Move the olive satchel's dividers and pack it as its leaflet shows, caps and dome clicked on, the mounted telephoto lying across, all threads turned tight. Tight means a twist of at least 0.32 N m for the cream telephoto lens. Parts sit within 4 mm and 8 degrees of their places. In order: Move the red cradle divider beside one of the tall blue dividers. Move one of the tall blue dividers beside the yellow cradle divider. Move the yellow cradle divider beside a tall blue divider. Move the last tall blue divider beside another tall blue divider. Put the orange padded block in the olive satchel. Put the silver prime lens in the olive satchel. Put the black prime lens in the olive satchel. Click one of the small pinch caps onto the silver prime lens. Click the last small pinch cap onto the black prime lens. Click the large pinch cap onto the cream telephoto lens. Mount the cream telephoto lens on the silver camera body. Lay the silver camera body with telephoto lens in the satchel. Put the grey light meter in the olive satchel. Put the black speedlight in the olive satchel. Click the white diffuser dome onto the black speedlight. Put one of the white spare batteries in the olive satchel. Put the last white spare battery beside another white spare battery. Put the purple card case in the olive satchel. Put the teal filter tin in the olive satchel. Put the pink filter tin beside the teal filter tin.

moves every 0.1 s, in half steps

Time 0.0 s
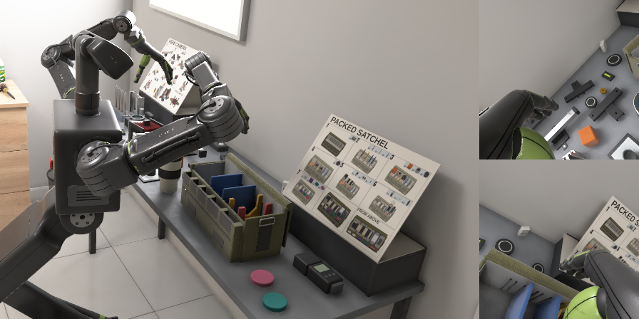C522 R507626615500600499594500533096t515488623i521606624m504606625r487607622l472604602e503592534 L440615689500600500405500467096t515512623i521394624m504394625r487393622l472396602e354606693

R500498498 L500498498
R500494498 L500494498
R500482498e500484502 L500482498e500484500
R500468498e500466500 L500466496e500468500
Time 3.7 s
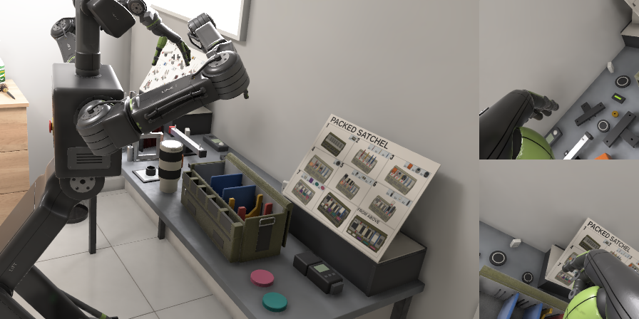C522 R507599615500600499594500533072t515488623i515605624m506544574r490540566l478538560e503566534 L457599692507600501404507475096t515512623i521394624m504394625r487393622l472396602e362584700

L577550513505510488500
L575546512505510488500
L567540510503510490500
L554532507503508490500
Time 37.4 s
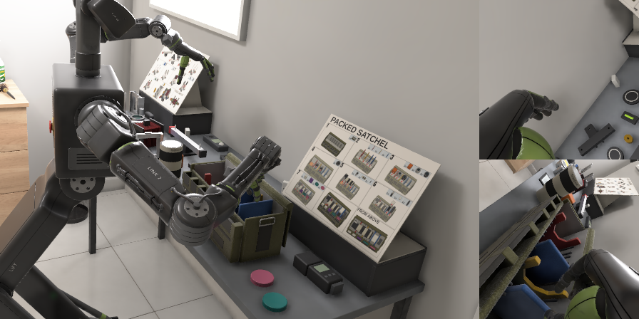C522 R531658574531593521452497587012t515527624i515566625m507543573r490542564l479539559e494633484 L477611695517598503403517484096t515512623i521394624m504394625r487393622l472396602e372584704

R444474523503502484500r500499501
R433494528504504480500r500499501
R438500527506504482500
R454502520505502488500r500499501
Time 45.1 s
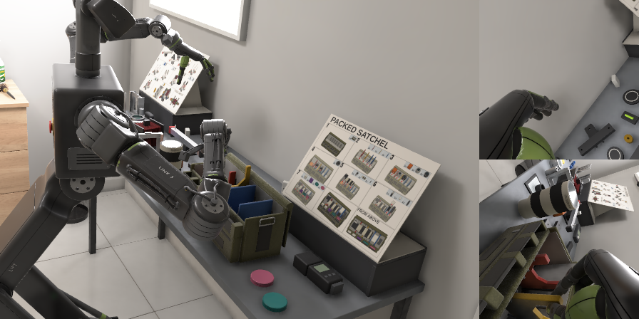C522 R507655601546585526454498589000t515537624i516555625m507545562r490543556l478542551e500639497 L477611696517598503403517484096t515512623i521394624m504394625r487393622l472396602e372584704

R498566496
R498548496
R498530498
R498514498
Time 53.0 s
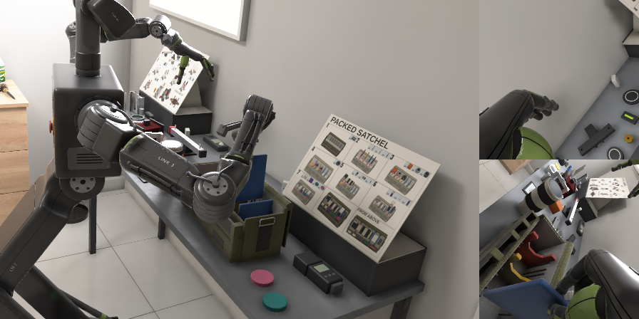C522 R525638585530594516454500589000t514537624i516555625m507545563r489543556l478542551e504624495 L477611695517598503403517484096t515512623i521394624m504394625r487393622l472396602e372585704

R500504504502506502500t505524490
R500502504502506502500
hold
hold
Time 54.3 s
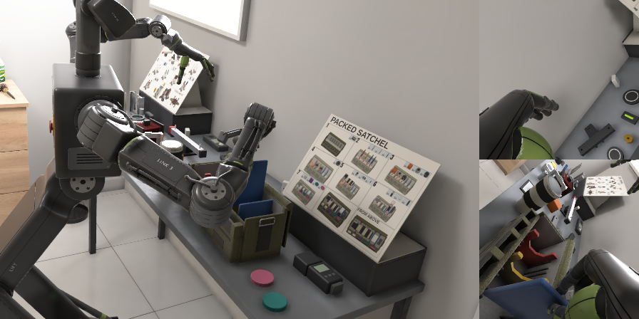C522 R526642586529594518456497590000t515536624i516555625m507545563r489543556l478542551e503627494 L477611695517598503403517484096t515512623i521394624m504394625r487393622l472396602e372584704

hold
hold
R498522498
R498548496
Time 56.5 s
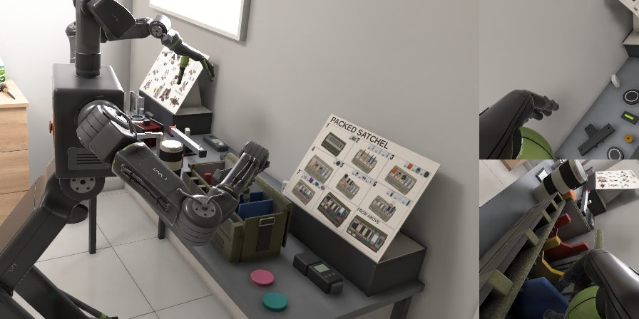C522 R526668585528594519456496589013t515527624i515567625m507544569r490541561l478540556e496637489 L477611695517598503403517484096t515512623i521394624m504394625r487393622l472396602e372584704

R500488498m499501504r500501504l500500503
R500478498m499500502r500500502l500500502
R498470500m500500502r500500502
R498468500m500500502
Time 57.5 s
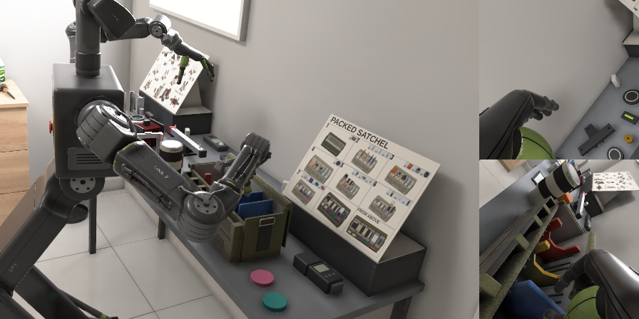C522 R526661585528594519456496589014t515526624i515568626m506544574r490540566l479539560e498635490 L477611695517598503403517484096t515512623i521394624m504394625r487393622l472396602e372584704

R510462495500506504500t500478500i500522500
R531460487497514508500
R552468480493520513500
R560476477493524515500
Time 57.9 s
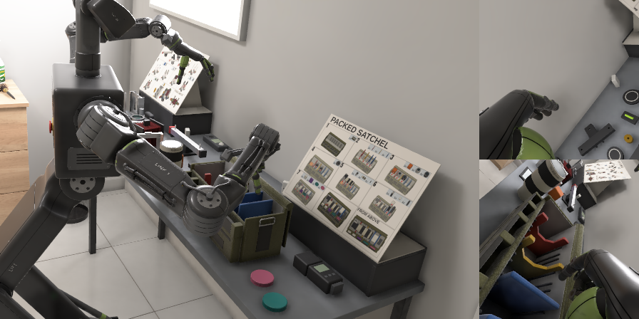C522 R531655583525596515462495593045t515506624i515589626m506544574r490540566l478539560e500631492 L476611695517598503403517484096t515512623i521394624m504394625r487393622l472396602e372584704

R562482477493526515500
R562484475492526517500
R560484477492526517500
R558484477493526515500
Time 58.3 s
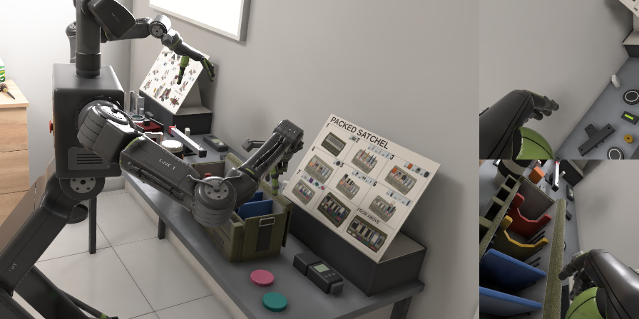C522 R546651578513599505484497599047t515505624i515589626m506544574r490540566l478539560e504627497 L477611695517598503403517484096t515512623i521394624m504394625r487393622l472396602e372585704

R554486478493522513500
R531490487495514508500
hold
R498498498
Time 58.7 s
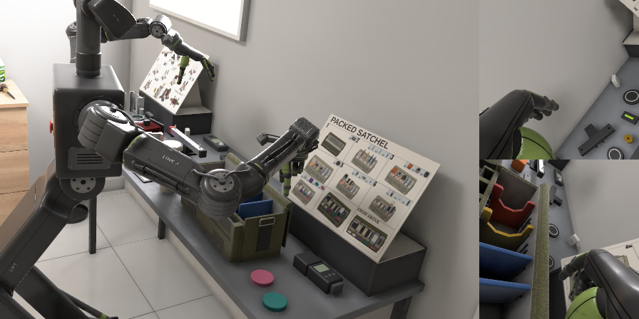C522 R554649575506600500495500600047t515505624i515589626m506544574r490540566l478539560e506625500 L477611695517598503403517484096t515512623i521394624m504394625r487393622l472396602e372585704

hold
hold
B499503501
B498509502
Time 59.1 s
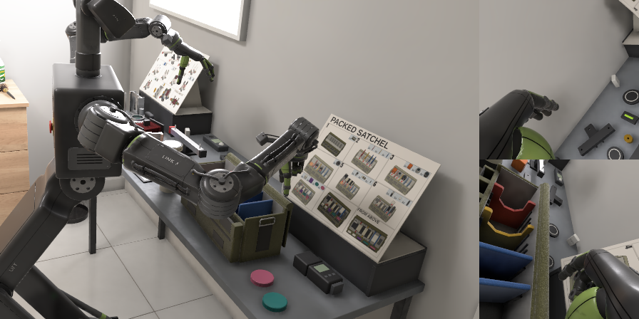C522 R554649575506600500495500600047t515505624i515589626m506544574r490540566l478539560e506625501 L477611695517598503403517484096t515512623i521394624m504394625r487393622l472396602e371585705

B496516503
B495522505
B493528506
B491534508
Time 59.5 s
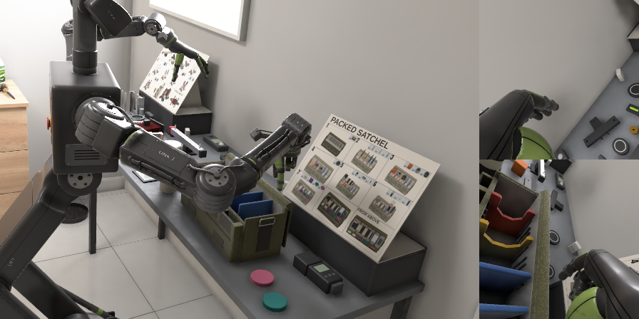C522 R549650585506600500493500600047t515505624i515589626m506544574r490540566l478539560e502625510 L470611704517598504403517482096t515512623i521394624m504394625r487393622l472396602e365585712

B490540509
B489545510
B488548510
B487552511
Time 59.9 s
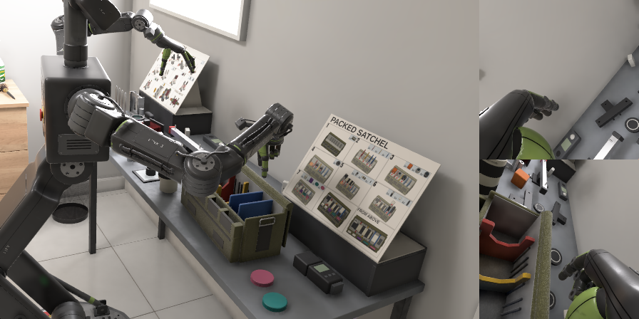C522 R537650605506600501490500600047t515505624i515589626m506544574r490540566l478539560e493625528 L455611722517598504404517480096t515512623i521394624m504394625r487393622l472396602e350585727

B486556512
B485559513
B484562514
B484563514
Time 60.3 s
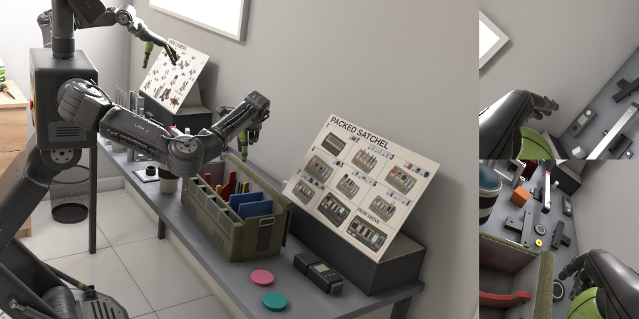C522 R522650632506600501487500599047t515505624i515589626m506544574r490540566l478539560e480625554 L435611745517598505405517476096t515512623i521394624m504394625r487393622l472396602e329585746

B484564514
B484564514
B484564514
B484562514
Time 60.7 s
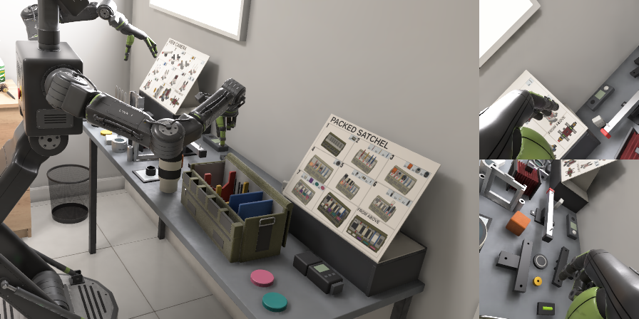C522 R503649661506600501482500598047t515505624i515589626m506544574r490540566l478539560e465625580 L412611771517598505406517472096t515512623i521394624m504394625r487393622l472396602e306585766

B484561514
B485559513
B486556512
B487552512
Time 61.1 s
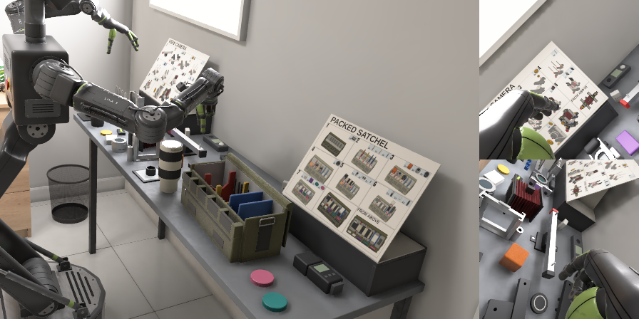C522 R484649686507600501478500598047t515505624i515589626m506544574r490540566l478539560e450625605 L389611793517598506407518468096t515512623i521394624m504394625r487393622l472396602e284585784

B488548511
B489543509
B490538508
B492533507
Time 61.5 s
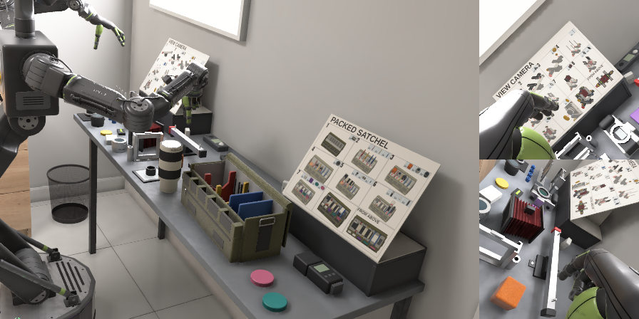C522 R470649705506600501476500597047t515505624i515589626m506544574r490540566l478539560e438625622 L371611808516598506408517465096t515512623i521394624m504394625r487393622l472396602e267584797

B493527506
B495521505
B497514504
B498508502
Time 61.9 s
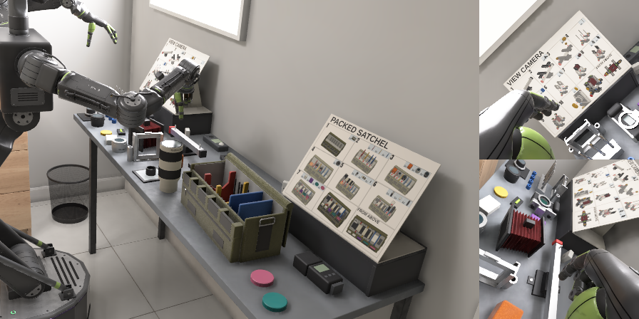C522 R463649714507600501474500597047t515505624i515589626m506544574r490540566l478539560e432625631 L362611816516598507408518464096t515512623i521394624m504394625r487393622l472396602e258584803

hold
hold
hold
hold
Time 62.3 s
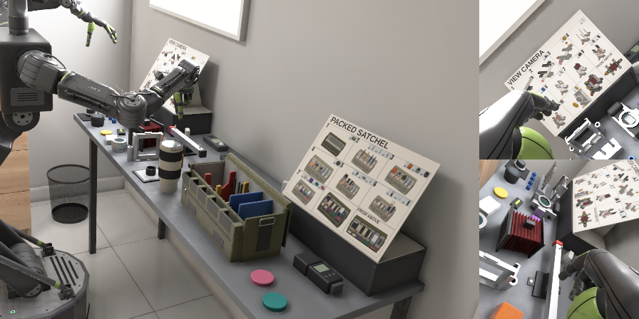C522 R463650714506600501474500597047t515505624i515589626m506544574r490540566l478539560e432625631 L362611816516598507408517464096t515512623i521394624m504394625r487393622l472396602e258584803

hold
hold
hold
hold
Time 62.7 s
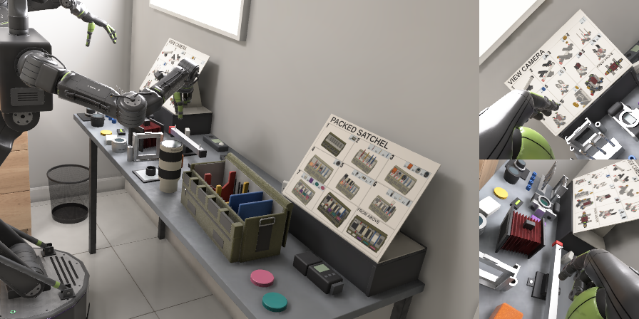C522 R462649715506600501474500597047t515505624i515589626m506544574r490540566l478539560e432625631 L362611816516598507408517464096t515512623i521394624m504394625r487393622l472396602e258585803

R501532494
R501566490
R501580488
R503576488
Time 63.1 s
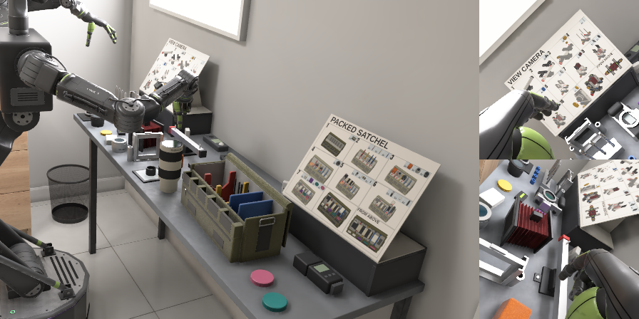C522 R463661713506600501474500597047t515505624i515589626m506544574r490540566l478539560e430630630 L362611816516598507408517464096t515512623i521394624m504394625r487393622l472396602e258585803

R503578488
R501578490
R501576490
R501572490502500498500
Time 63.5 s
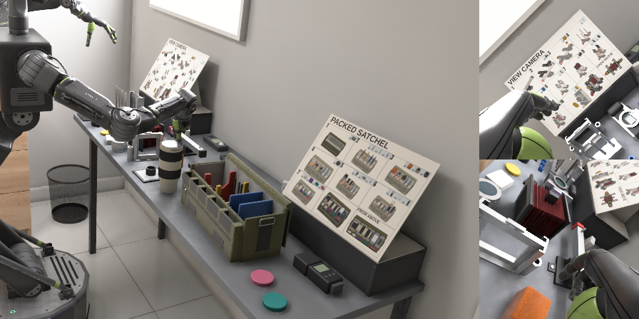C522 R463678712506600501474500597047t515505624i515589626m506544574r490540566l478539560e427637628 L362611816516598507408517464096t515512623i521394624m504394625r487393622l472396602e258585803

R501560494
R500548496
R498536498
R498528498e500504504
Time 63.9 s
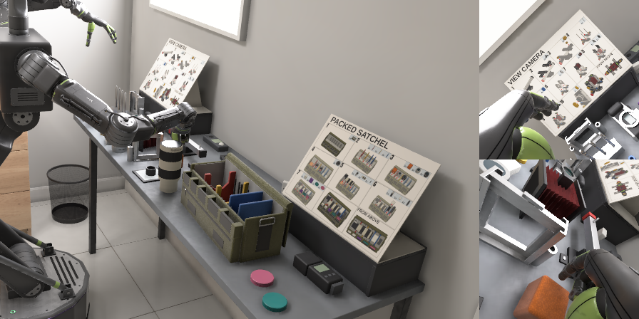C522 R464690711507600502474500597047t515505624i515589626m506544574r490540566l478539560e425641628 L362611816516598507408517464096t515512623i521394624m504394625r487393622l472396602e258585803

R500514498
R500502498
hold
hold
Rt500507500i500496500
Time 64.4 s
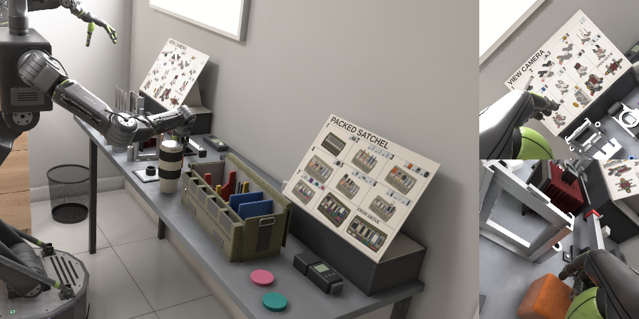C522 R464692711507600502474500597047t515505624i515589626m506544574r490540566l478539560e425641628 L362611816516598507408517464096t515512623i521394624m504394625r487393622l472396602e258585803

hold
Ri500496500
Rt500505500i500496500
Ri500496500
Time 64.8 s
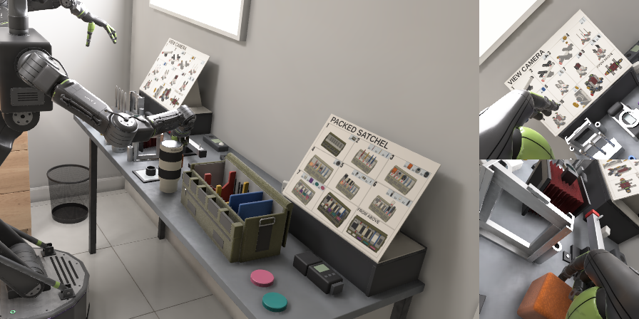C522 R464692711507600502474500597036t515512624i516584626m506544574r490540566l478539560e425641628 L362611816516598507408517464096t515512623i521394624m504394625r487393622l472396602e258585803

Rt500503500i500496500
Rt500503500i500496500
Rt500502500i500497500
Rt500509499i500491499m500500498r500501498l501501498
Rt501515498i501485498m500500497r500500497
Rt501517498i501484498m500500497l501501497
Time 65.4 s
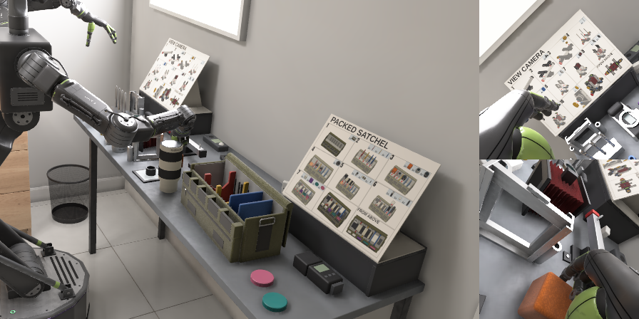C522 R464692711507600502474500597032t515515624i515581625m506544572r490540564l479540558e425641628 L362611816516598507408517464096t515512623i521394624m504394625r487393622l472396602e258585803

Rt501519497i501482497m500500497r500500497
Rm500500497r500500497l500500498
Rm500500497r500500497l500500498
Ri502482498m500500497r500500497l500500498
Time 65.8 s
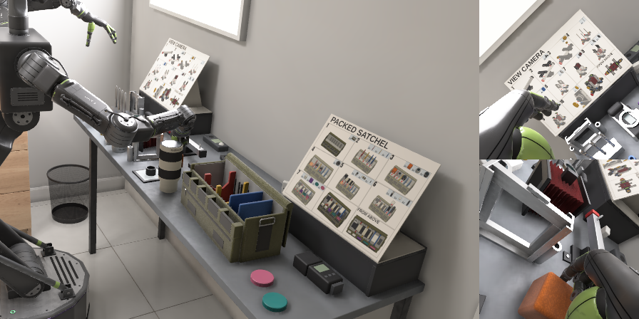C522 R464692711507600502474500597032t515515624i514580625m506544568r490540561l479540555e425641628 L362611816516598507408517464096t515512623i521394624m504394625r487393622l472396602e258585803

R498494498
R500474498m500500497r500501497l500501498
R500448498
R498424498m500500497r500501498l500501498
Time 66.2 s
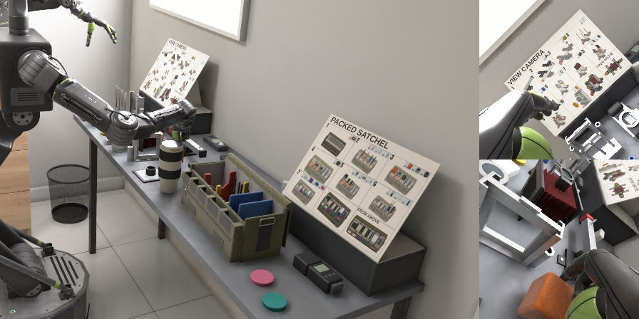C522 R464684711507600502474500597032t515515624i515581625m506544565r490541558l478541553e426639627 L362611816516598507408517464096t515512623i521394624m504394625r487393622l472396602e258585803

R501412494500502500500
R510420473500512500500
R522436454500524502500m500501499r500501499l500501499
R529456438500532502500
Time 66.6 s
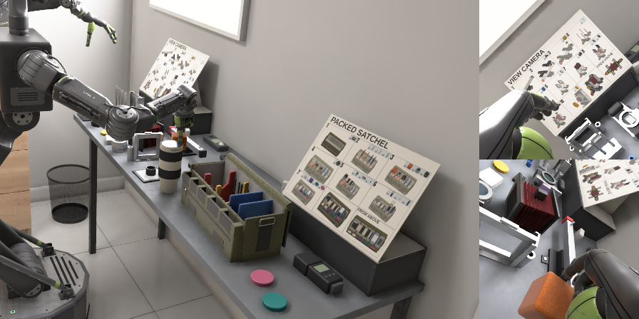C522 R467669704507600501486500599032t515515624i515581625m506545563r490542557l478542551e427633622 L362611816516598507408517464096t515512623i521394624m504394625r487393622l472396602e258585803

R532468434500534500500
R532474432500534500500t500518497r499501499
R534472435500534500500
R532472434500536500500
